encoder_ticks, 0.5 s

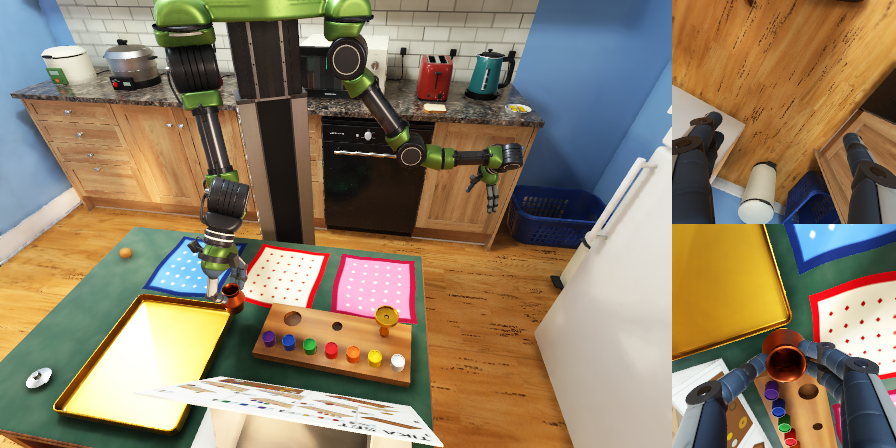R joints -4 14 117 -27 -99 -148, 546 -239 920, 0 -1 -100, -76 65 0, 31, tips 0 -24 144, 12 24 146, -12 24 147. L joints 65 31 64 -38 -110 -74, 253 740 772, 0 0 -100, -100 0 0, 126, tips 0 75 145, 12 -74 147, -12 -74 147. Torso joints 561. Base. Camera 1105 -160 1534, -74 25 -63, 32 95 0
2006,2207,3376,1741,927,364,31,0,-24,144,12,24,146,-12,24,147,2787,2406,2773,1613,797,1210,126,0,75,145,12,-74,147,-12,-74,147,561,0,0,2048

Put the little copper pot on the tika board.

1886,2274,3270,1743,963,391,16,0,-11,140,12,13,143,-12,12,143,2787,2406,2774,1613,796,1210,126,0,75,145,12,-74,147,-12,-74,147,562,0,0,2048
